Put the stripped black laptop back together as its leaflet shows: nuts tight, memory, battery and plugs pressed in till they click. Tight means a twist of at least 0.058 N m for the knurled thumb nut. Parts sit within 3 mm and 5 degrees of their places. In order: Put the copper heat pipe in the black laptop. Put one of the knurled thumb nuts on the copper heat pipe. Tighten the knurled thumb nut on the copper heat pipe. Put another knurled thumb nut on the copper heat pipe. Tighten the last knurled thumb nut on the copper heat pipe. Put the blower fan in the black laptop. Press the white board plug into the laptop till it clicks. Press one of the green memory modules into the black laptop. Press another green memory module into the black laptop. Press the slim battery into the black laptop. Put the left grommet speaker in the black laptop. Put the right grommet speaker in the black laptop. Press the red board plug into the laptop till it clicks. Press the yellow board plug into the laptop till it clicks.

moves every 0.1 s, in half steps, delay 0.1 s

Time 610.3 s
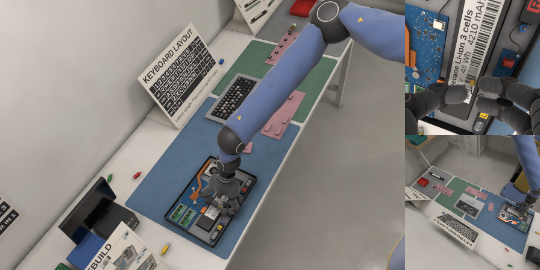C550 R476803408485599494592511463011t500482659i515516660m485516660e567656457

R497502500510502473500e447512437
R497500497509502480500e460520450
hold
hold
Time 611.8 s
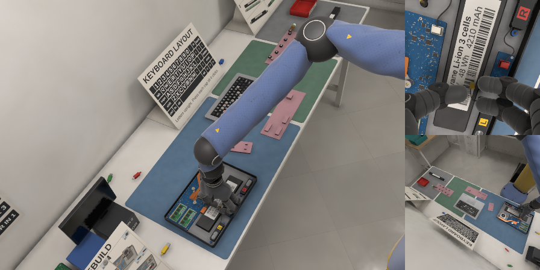C550 R476803409500600500593500462011t500482659i515516660m485516660e559658447

R507506502500506500500
R506508500500504500500
R504506499
R506502497
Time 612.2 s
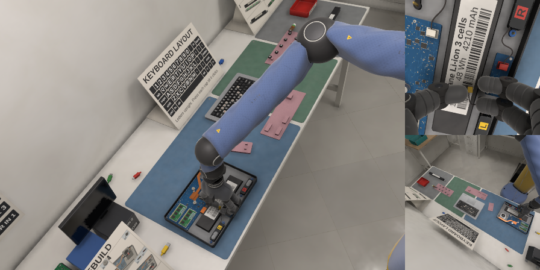C550 R477805409500600500591500459011t500482659i515516660m485516660e560659448

R507498496
R507496496
R507496496
R509496494
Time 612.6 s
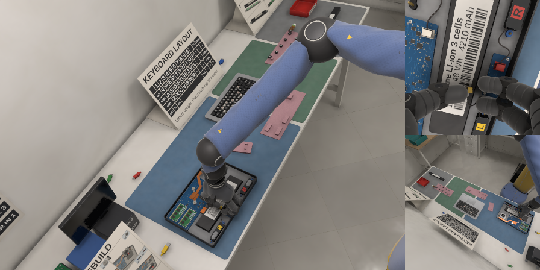C550 R478805409500600500591500459011t500482659i515516660m485516660e560659449

R507498493
R507498493
R509498494
R507500496
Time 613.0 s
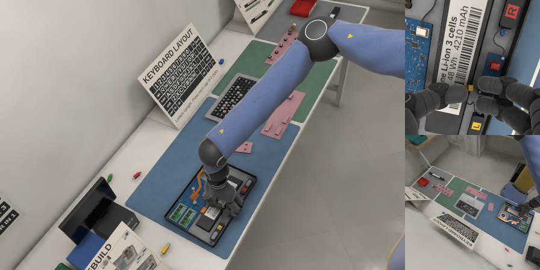C550 R480805408500600500591500459011t500482659i515516660m485516660e561659450

R507500496
R507500496
hold
R503496497
